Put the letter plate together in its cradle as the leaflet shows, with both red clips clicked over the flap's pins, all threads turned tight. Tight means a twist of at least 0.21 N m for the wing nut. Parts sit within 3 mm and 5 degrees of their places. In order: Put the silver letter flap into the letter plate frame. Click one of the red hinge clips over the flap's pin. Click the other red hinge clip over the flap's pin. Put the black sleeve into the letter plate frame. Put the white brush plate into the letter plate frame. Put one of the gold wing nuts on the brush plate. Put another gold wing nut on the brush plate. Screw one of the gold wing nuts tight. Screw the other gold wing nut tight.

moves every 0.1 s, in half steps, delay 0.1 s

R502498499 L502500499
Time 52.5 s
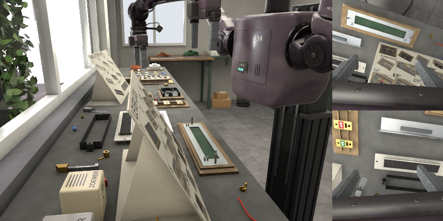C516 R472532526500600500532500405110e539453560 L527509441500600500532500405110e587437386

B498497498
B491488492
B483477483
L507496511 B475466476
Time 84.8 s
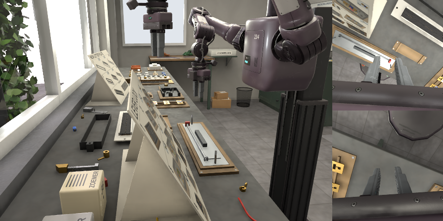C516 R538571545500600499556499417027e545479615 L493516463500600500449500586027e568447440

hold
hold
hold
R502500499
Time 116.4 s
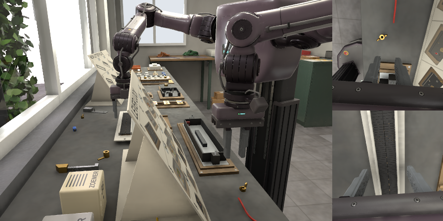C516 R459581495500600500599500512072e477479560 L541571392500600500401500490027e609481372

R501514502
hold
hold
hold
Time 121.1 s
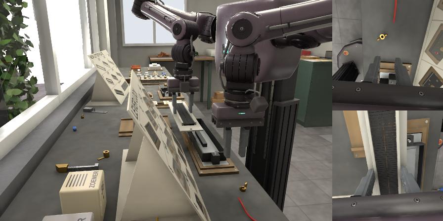C516 R516570477500600500599500512047e479471533 L542570392500600500401500490027e609481372

R549490421e529496409
R550492417498500499500e533502412
R544502430e530508428
R531510451
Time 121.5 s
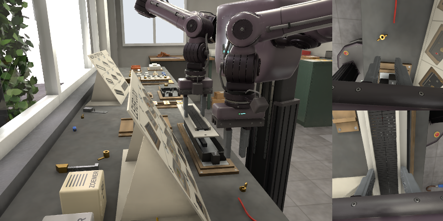C516 R525568460500600500599500512047e485470514 L542571392500600500401500490027e609481372

R516516474
R507516492
R501514502
R501510504
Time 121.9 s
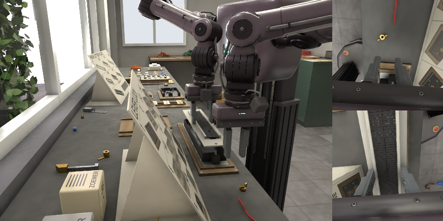C516 R530571452500600500599500512047e488473506 L542570392500600500401500490027e609481372

R501510502
R499512502
R499514502
R501512502
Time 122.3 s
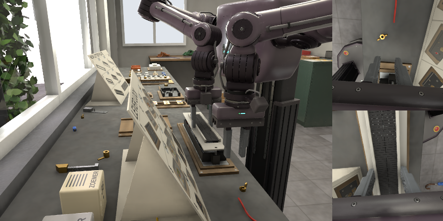C516 R530574452500600500599500512047e488475506 L542570392500600500401500490027e609481372

R501512504
R501512504
hold
hold
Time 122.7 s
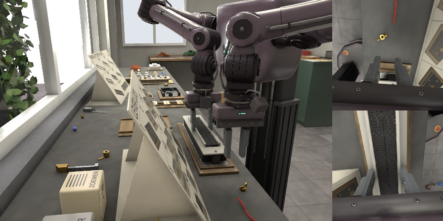C516 R530577452500600499599500512047e488476505 L542570392500600500401500490027e609481372

hold
R501500504500500500515
hold
hold
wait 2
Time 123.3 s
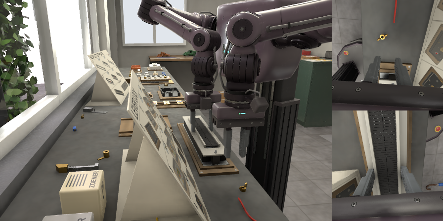C516 R530578452500600499599500512057e488477505 L542570392500600500401500490027e609481372

R502498501
R502490501 L502500499500504500500
R499476502 L506504493500514500500
R484468512500500500466 L510508488500534500500
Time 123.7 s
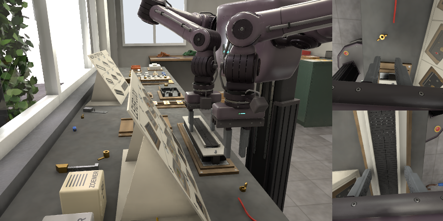C516 R530577452500600499599500512062e488476505 L542571392500600500400500491027e609481372

R458468527 L513512483500560500500
R430476546500502500500e473476569 L516516482500578500500e515504500
R403484559 L516520482500590500500e512500502
R390492567500502500500 L513524483498586501500
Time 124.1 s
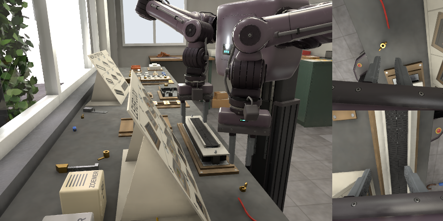C516 R521571457500600499599500511057e484472515 L544574388500600501405500532027e612483372

R388498569500504500500 L510528488498570501500
R388500569 L507530496500546500500
R386502568502504501500e494496584 L504528499
R386504568502504501500 L502520501500504500500
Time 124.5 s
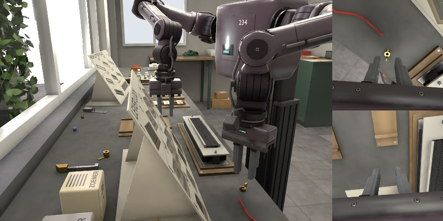C516 R496570472501600499600500509028e478471538 L546580385500600500434500575027e614485372

R388502567499504502500
R388502567499504502500
R388502569500504500500e505502545
R388502569502504501500 L501498502
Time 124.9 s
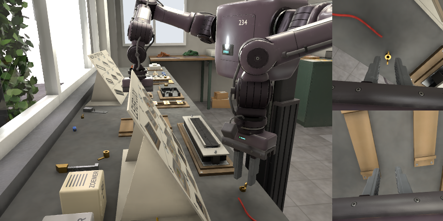C516 R470571486500600499600500506028e478472554 L546583385500600500435500576027e614485372

R386502566501504502500
R386502566499504502500e497524518
R388502567500504500500
R390504569500504500500
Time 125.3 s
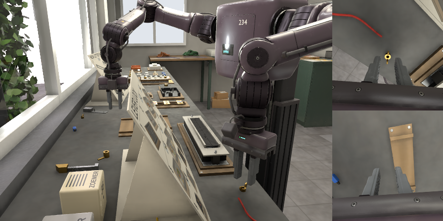C516 R445571500501600500600499503028e479474561 L547583385500600500435500576027e614485372

R388504567501504502500e488528478
R391508564
R398514562500502500500
R409520552499502502500
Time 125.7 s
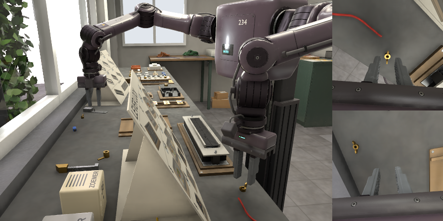C516 R420573515501600500600499500028e477479557 L546583385500600500435500576027e614485372

R434532539
R462538522
R485534508
R499524502
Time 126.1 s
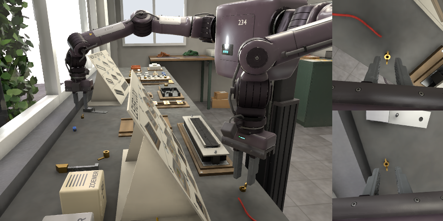C516 R404580524501600500600499499028e474488545 L546583385500600500435500576027e614485372

R506512502
hold
hold
hold
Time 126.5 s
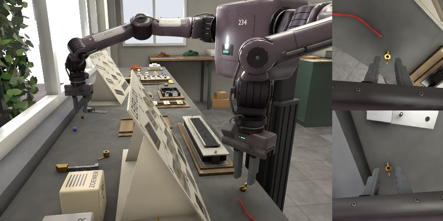C516 R404583524500600500600500499028e474491545 L546583385500600500435500576027e614485372

hold
hold
R505496497
R507496498
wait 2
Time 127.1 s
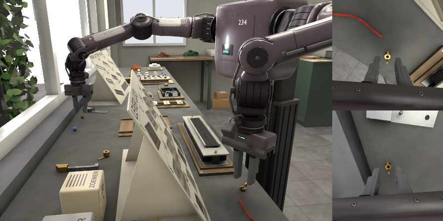C516 R404583524500600500600500499028e474490545 L546583385500600500435500576027e614485372

hold
R503512503500498500500e499526483 L502512501e492512500
R505524504500496500500e499536483 L502526501e490522499
R505528504 L502530501e488518497
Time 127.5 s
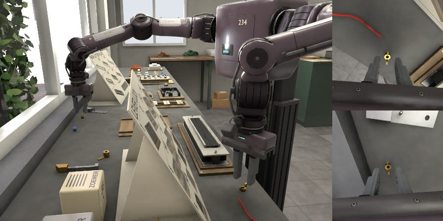C516 R404584524500600500600500500028e474492544 L546584385500600500435500576027e614486372

R506522502 L500522500e486510498
R506512502 L502512501e490508499
hold
R503498503500500500500
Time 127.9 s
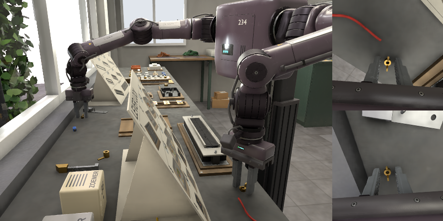C516 R404589524500600500600500501028e474496544 L546589385500600500435500576027e613489371

R504498501500500500479 L501498502500500500480
hold
hold
hold
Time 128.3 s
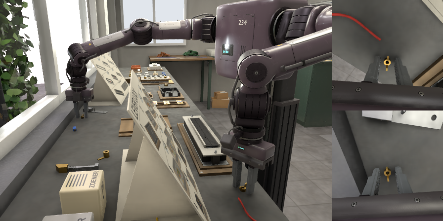C516 R404589524500600500600500501028e474496543 L546589385500600500435500576027e613489371

hold
hold
hold
hold
R504484501 L502482501
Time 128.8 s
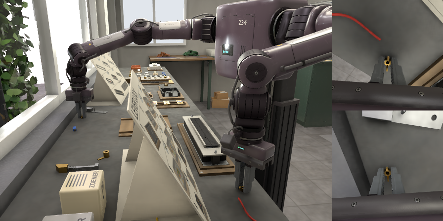C516 R404589524500600500600500501012e474496543 L546589385500600500435500576012e613489371

R508466500 L498460501
R523444494 L482434511
R541430487 L465418521
R568432476 L447428530
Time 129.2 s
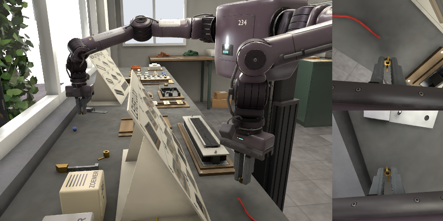C516 R406583523500600500600500501012e474491548 L545581386500600500435500576012e613488372

R587448466 L437452536
R586466465 L448476528e429472506
R574482470 L468492518e454474507
R553492476 L485496508499500502500
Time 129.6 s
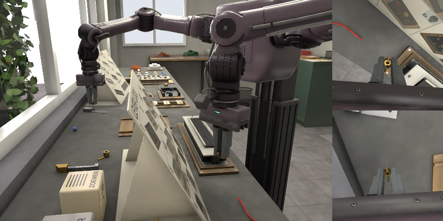C516 R422571517499600500600501501012e477482563 L532570392501600500435500576012e600481372

R533494487
R518496495
hold
hold
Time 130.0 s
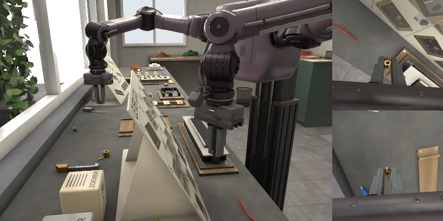C516 R430569513500600500600500501012e478482566 L530569393500600500435500576012e598479373

hold
hold
hold
B496500500
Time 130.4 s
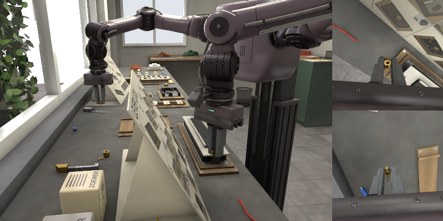C516 R430570513500600500600500501012e478482566 L530570393500600500435500576012e598479372

B483500500
B468501499
B457501499
B455501499
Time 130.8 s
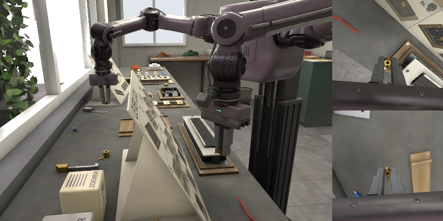C516 R437570518501600500600499501012e485482570 L538570397500600500435500576012e604479376

B461500499
B476500499
hold
hold
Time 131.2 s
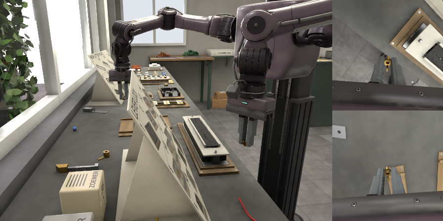C516 R452569526500600499600500500012e500482577 L552569405499600499436500576012e618479384

hold
hold
hold
L511494505
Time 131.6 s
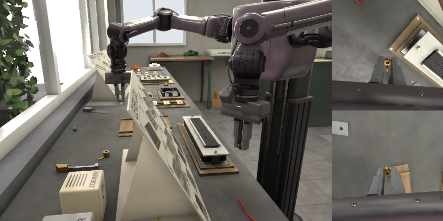C516 R449570524501600500600499500012e499482577 L549570404500600500436500576012e617479383

hold
hold
hold
hold
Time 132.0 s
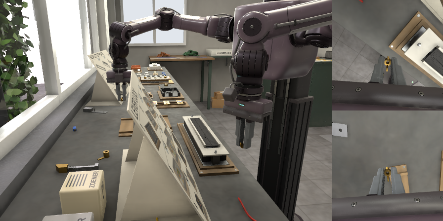C516 R450570525500600500600500500012e499482577 L550570404500600500436500576012e618479383

R516494496500490500500e501490496 L499494504500488500500
R528492492500478500500e503482497 L494490507500470500500
R542490483500456500500e504480501 L489486509500446500500e479482506
R555490477500434500500e505484504 L483484509500422500500e475480507
